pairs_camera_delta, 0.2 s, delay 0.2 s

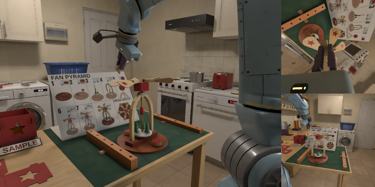R -73 -107 658, -27 77 57, -48 -63 61, 11. Camera 1208, 1 -98 -19

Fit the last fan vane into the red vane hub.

position x=+46 y=-4 z=+12 rotation rx=-8.3 ry=+32.4 rz=+22.1 grip=-4
